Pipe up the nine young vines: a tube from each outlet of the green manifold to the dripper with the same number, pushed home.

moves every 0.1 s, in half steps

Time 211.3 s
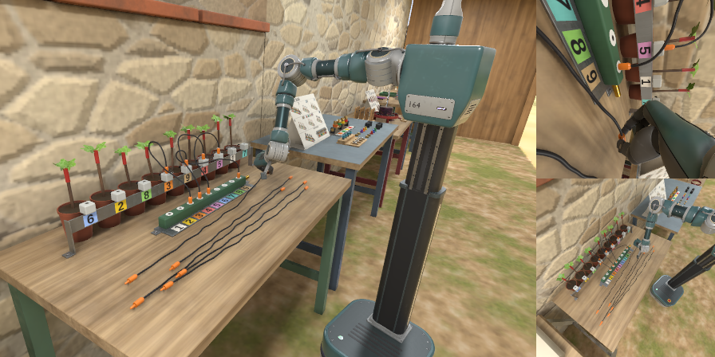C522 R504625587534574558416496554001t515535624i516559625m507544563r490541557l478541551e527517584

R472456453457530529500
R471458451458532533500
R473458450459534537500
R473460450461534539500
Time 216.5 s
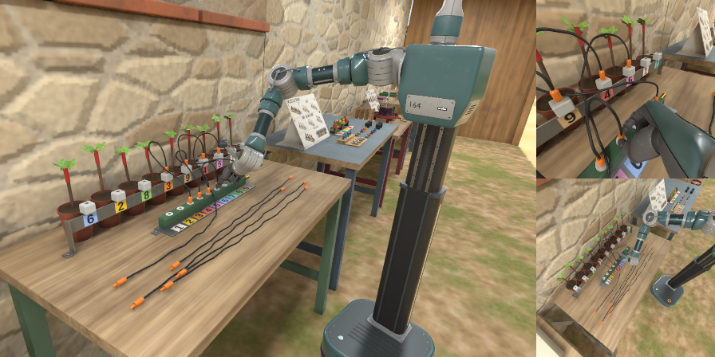C522 R457623542439579505508500600000t514537623i518558625m507545563r490543556l478542551e515527561

hold
R502508500
R500502500
R500498500
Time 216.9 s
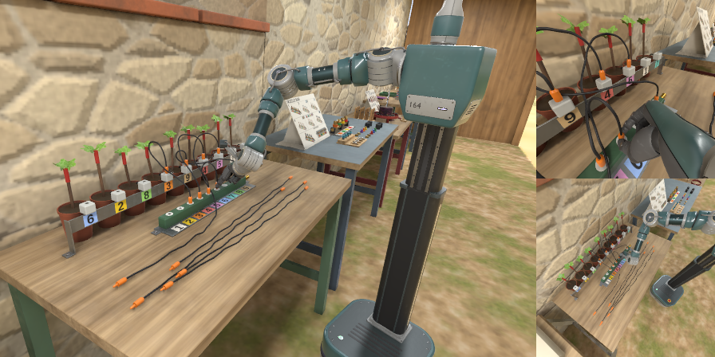C522 R457623542439579505508500600000t514537623i518558625m507545563r490543556l478542551e515527560

R500498500
hold
Rt505527488
hold
Rt504521491i502480491
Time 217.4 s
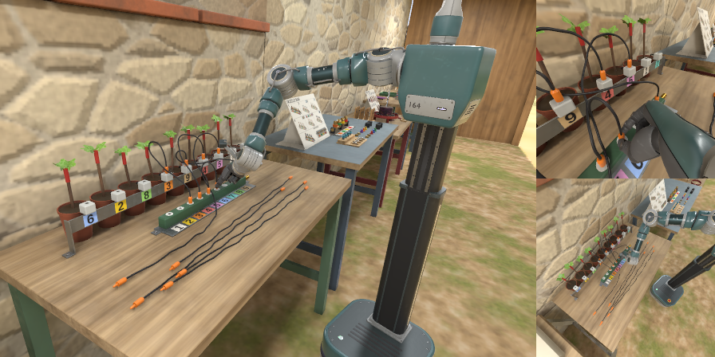C522 R457623542439579505508500600000t514538623i518558625m507545563r490543556l478542551e515527561

R502498500t501507498i500493498
R502496500500500498500t500499500i500501500
R502496500499500496500t500499500i501501500
R502494500498500492500t500498500i501501500
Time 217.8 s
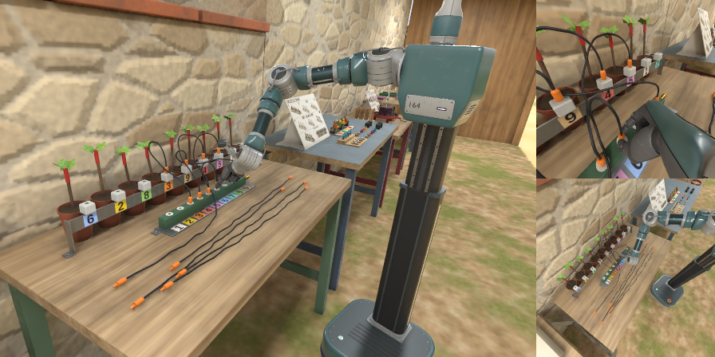C522 R457622542440580504508500600002t513536624i517561625m507545563r490543556l478542551e515527561

R498488500497500478500t500498500i500501500
R495482503498500462500t500497500i500502500
R493478506497500447500
R491478504496500442500
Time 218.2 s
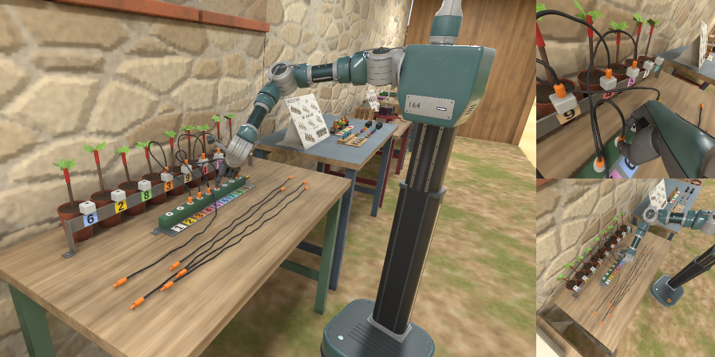C522 R456620542462592503508500600006t513533624i517562625m507545563r490543556l478542551e515524562

R490482502494500444500t501498500i499500500m500499504r500499502l501498502
R492488502496498452500t501497501i498501500m500498507r500498506l501497503
R498494500498498470500m499499508r500499505l500498505
Rm499500506r500499503l500499504
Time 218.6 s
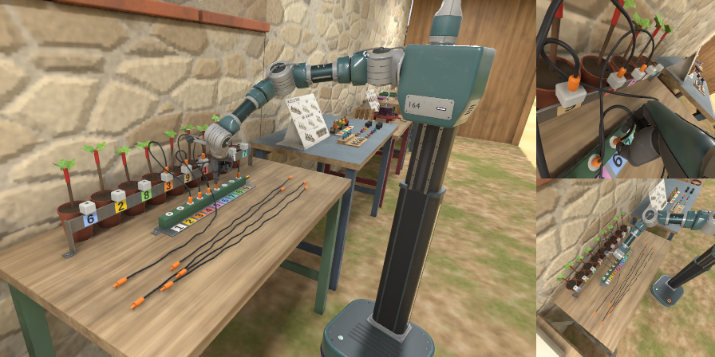C522 R455618543493600500507500600007t514531624i516563625m507543567r490541560l479539553e513524558

Rt501499500m499500505r500500502
Rm500500502r500500502l501500502
Rm500500502r500500502l501500502
Rr500500502
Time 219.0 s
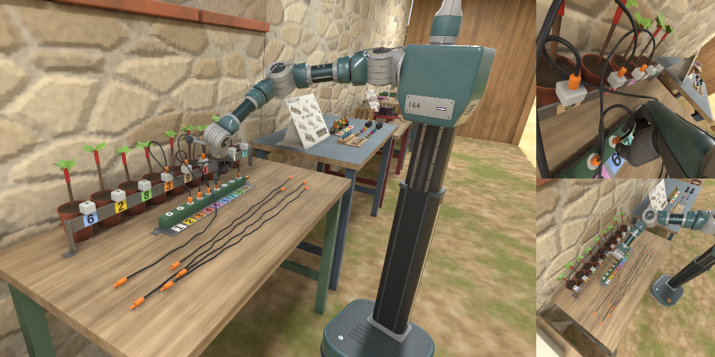C522 R456618543495600500507500600009t515529624i515564625m506543573r490541563l479539558e513524557

Rt500505500i500495500r500499503l500500502
Rm500500501
Rt500505500i500495500
Rt500505500i501494500
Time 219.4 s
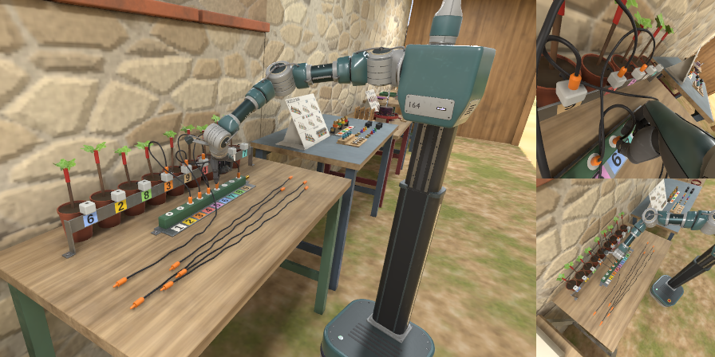C522 R456618542495600500507500600002t515534624i516559626m506543574r490540566l478539559e513524557

Rt500504500i501495500
Rt500504500i501494500
Rt500505500i501494500
Rt500505500i501494499
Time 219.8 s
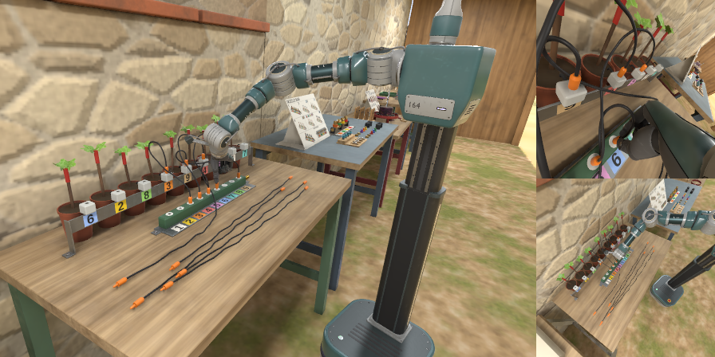C522 R456618543495600500507500600000t515537625i517554626m506543574r490540566l478539559e513524557

Rt500506499i501493498
Rt500506499i500496499
Rt500509497i501491497m500500499r500500499
Rt501513496i502487496m500500497r500500497l501501498
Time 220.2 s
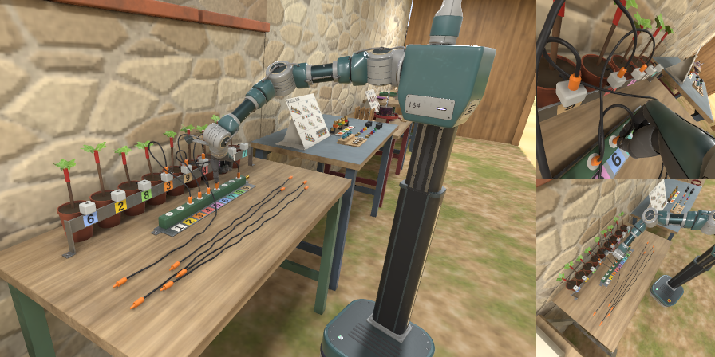C522 R456618542495600500507500600000t515538625i516554626m506543574r490540566l478539559e513524557

Rt501515495i503484494
Rm500500497r500500497l501501497
Rm500500497r500500497
Rm500500497l501500498
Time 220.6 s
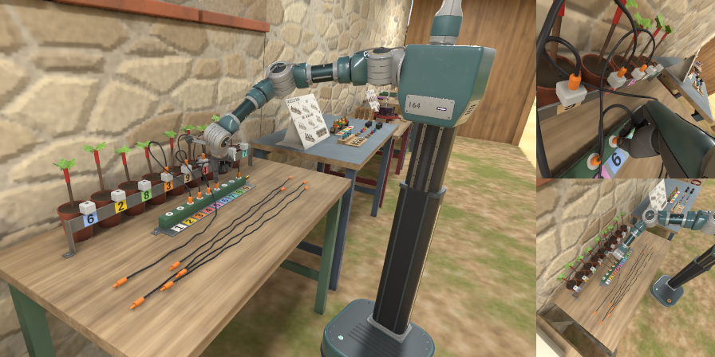C522 R456618542495600500507500600000t516539625i517554626m506544570r490540562l479540556e513524557

Rm500500497r500500497l500500498
Rm500500497l500500498
R502500500m500500497r500501497l500500498
R502502500m500500497r500501497l500501498
R504506499m500500497l500501498
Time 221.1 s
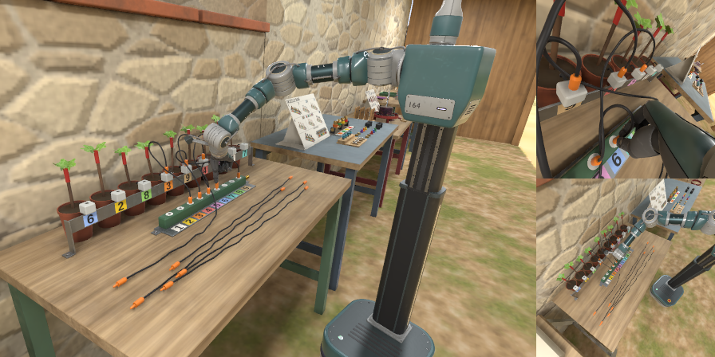C522 R456618542495600500507500600000t516539625i517554626m506544566r490540559l479540554e513524557

R504512499m500501498r500501498l500501498
R504514499m500501498
Rt500511497i501488496r500501499l500501499
R504512499t500510497i501489496m500500501r500501501l501500501
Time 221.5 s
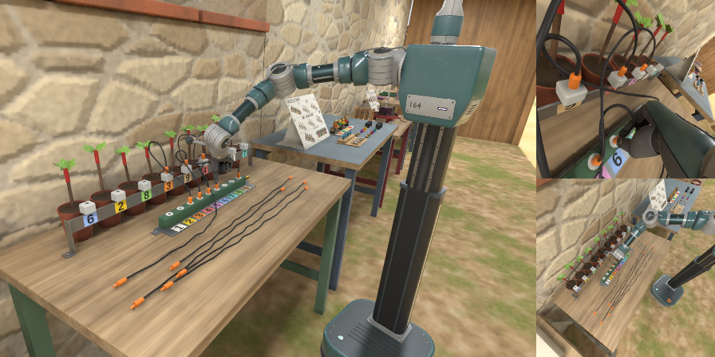C522 R456619542494600500507500600000t516539625i517554626m506545563r490542557l478541551e513525557

Rm500500503
Rr500500502l501499502
R504512499m500500502
R504514499r500500501
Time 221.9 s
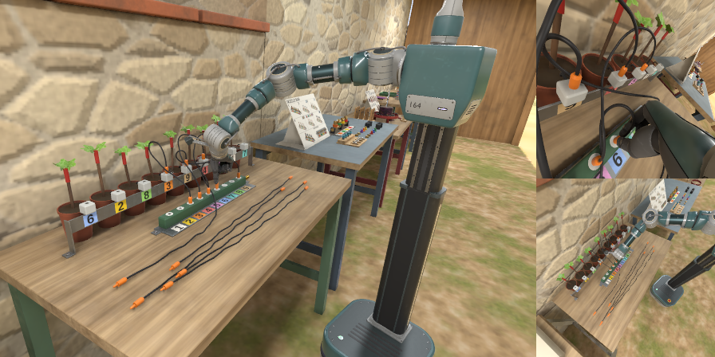C522 R455619542494600500507500600000t516539625i517554626m506544566r490542558l479541553e513525556

R506518499m500500501l500500501
R506522499r500500501
R506526499
R506526499
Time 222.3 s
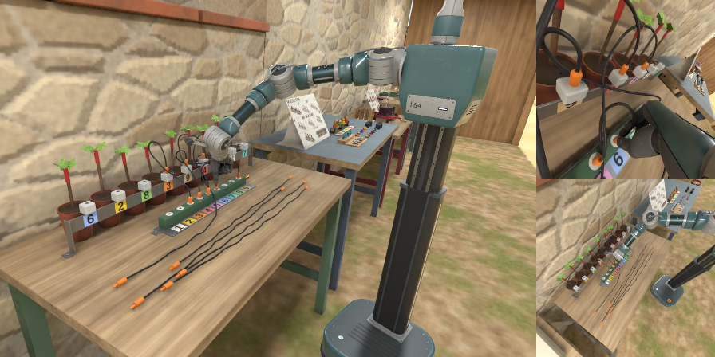C522 R456620542494600500507500600000t516539625i517554626m506544567r490542559l478541554e513526556

R506522499
hold
R504512499
R504496499
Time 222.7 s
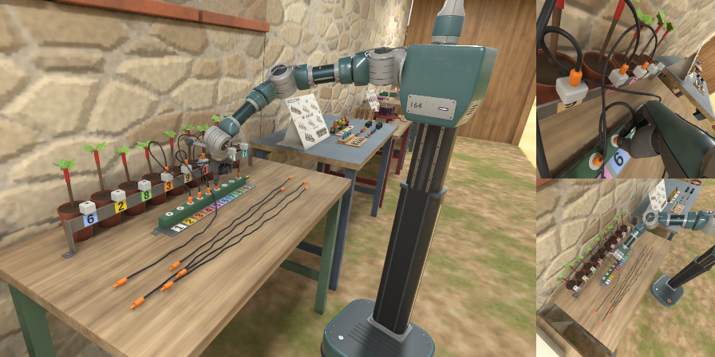C522 R456620542494600500507500600000t516539625i517554626m506544567r490542560l478541554e513526556

R504490501
R504492501
Rt500511497i501487496
Rt501512496i502486495m500500499r499500499l500500499
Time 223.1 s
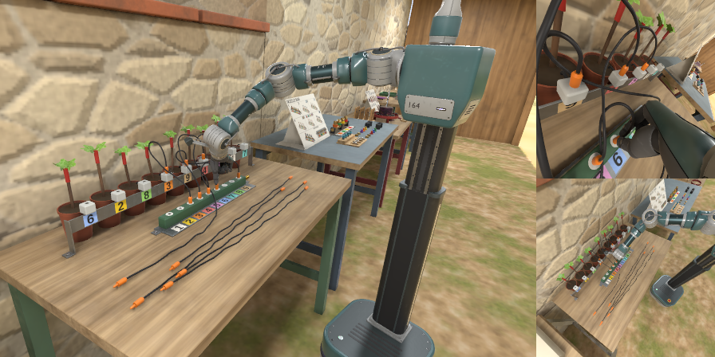C522 R456619542495600500507500600000t515539625i517554626m506544567r490542560l478541554e513525557

Rt501510497i502487496m500500498r499501498l500500498
Rt500508497i501491497
Rm500499500l501500500
Rm500500501r500499501
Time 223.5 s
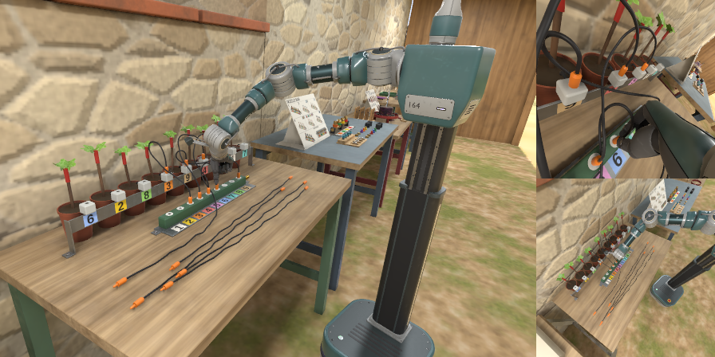C522 R456619543495600500507500600000t515538625i517554626m506544565r490542558l478541552e513524557

R504494499
Rm500500501
hold
hold
hold
hold
R504496501l500500501
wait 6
Rt501508498
Rt501505498i501495498m500500502r500500502l501499501
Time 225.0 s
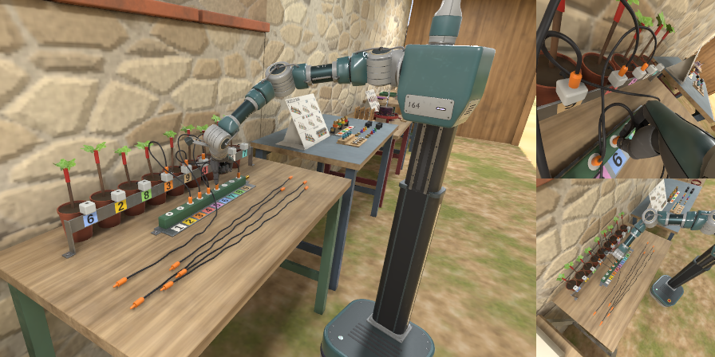C522 R456619543495600500507500600000t515538625i516554626m506544566r490541559l478541554e513524557

R504490499t501497499i500503499m500500505r500500503l501498503
R506480499t500492499i499510499m500500506r500500504l500499502
R507468496500504500500t500491499i499511499m500500506r500500504l500500502
R509462494500512498500t500493500i499510500m500500502r500500502l500500502
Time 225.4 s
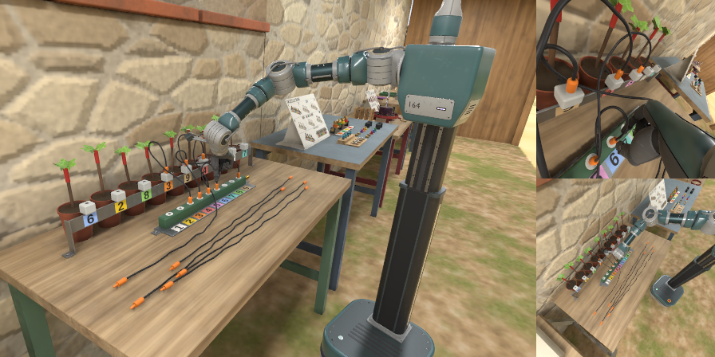C522 R456615542495600500509500600007t515531624i516562625m506544573r490541564l478539557e514523559

R514462487499522494500i499504500m500500502r500500502e493490487
R518464480498534490500l501500502e494494479
R525470472496546489500e492500471
R531476471495556487500r500499501
